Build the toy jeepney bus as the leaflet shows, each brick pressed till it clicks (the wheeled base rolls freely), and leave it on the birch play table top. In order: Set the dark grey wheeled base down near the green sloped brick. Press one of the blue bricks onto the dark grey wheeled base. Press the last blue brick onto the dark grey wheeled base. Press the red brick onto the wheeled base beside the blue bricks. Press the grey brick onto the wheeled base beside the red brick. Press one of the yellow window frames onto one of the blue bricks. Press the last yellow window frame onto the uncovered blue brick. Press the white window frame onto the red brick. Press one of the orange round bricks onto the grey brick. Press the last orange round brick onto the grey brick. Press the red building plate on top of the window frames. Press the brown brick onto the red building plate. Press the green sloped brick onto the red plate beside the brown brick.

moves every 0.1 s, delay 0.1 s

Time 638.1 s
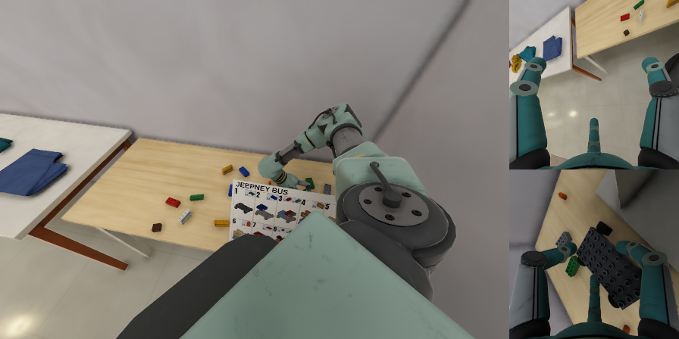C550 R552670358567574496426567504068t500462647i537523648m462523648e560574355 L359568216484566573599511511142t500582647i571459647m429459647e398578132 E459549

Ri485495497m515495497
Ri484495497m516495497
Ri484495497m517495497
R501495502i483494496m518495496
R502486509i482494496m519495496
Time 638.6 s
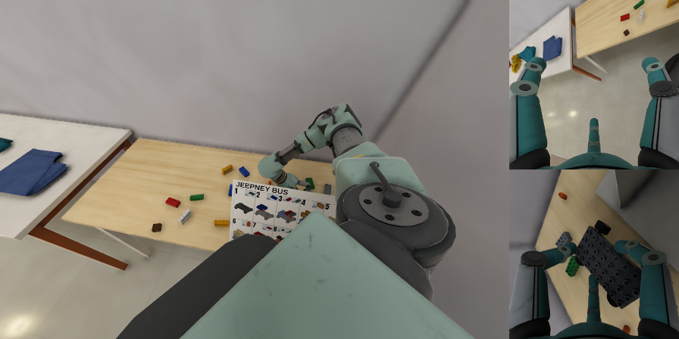C550 R552670358567574496426567504065t500462647i537521647m463520647e560574355 L359568216484566573599511511142t500582647i571459647m429459647e398578132 E459549

R503479516i481495495m519495495
R504478523i480495495m520495495
R505483522i479496495
R504490515i478496495m521496495
Rm522496494
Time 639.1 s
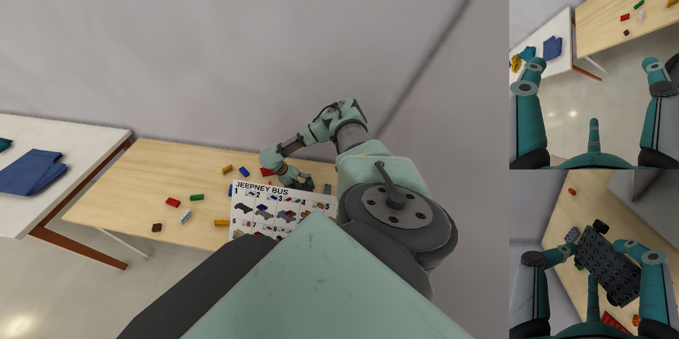C550 R553663366567574496426567504064t500462647i537519647m463519647e563569356 L359568216484566573599511511142t500582647i571459647m429459647e398578132 E459549

Ri477496495m523496494
Ri476496494
Ri475496494m524496494
Ri474496494
Ri473496493m525496493 B501501501
Rm526496493 B502502501
Ri472496493m527496493 B503502501
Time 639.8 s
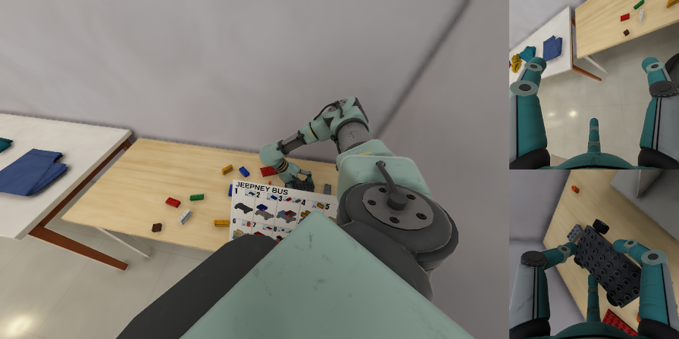C550 R553662367567574496426567504064t500462647i537519647m463519647e562569356 L359568216484566573599512511142t500582647i571459647m429459647e398578132 E459549

Ri471496493 B504503500
Ri470496492m528496492 B505504500
Rm529496492 B506504500
Ri469496492 B507504501
Ri468496491m530496491 B507505501
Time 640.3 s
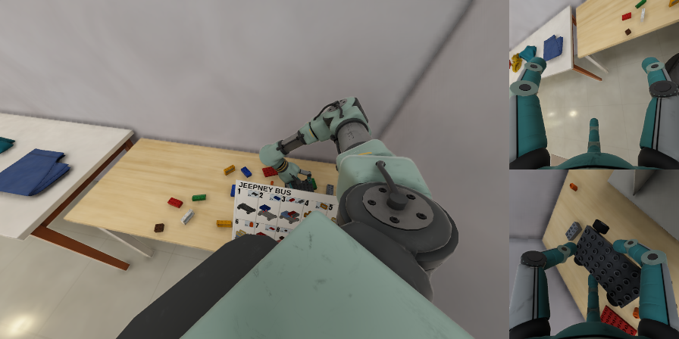C550 R553662367567574496426567504064t500462647i537519647m463519647e562569356 L359568216484566573599511511142t500582647i571459647m429459647e398578132 E459549

Rm531496491 B507506501
Ri467496490 B508506501
Rm532496490 B509506501
Ri466495490m533496490 B509507501
Ri465495489 B508507501
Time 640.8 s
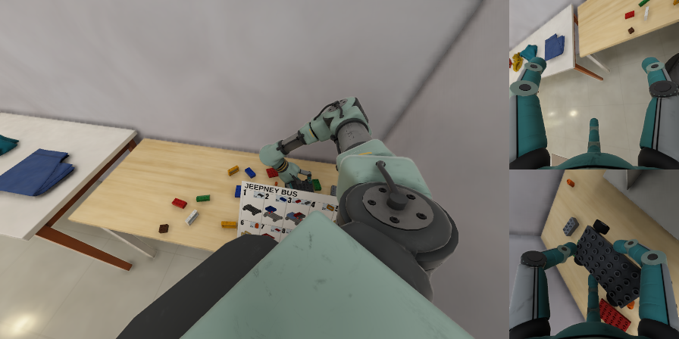C550 R553662367567574496426567504064t500462647i537519647m463519647e562569356 L359568216484566573599511511142t500582647i571459647m429459647e398578132 E459549

Rm534496489 B508506501
Ri464495488m535496489 B508506501
B508506501
Ri463495487m536496488 B507505501
Ri462495487m537495488 B506504501
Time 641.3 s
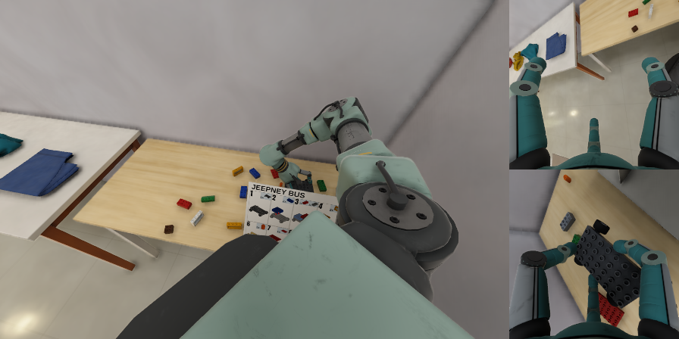C550 R554662367567574496426567504064t500462647i537519647m464519647e562569356 L359568216484566573599511511142t500582647i571459647m429459647e398578132 E459549

Ri462494487 B505504500
Ri461494486m538495487 B505504500
B504503500
Ri460494485m539495486 B503502501
Rm540495486
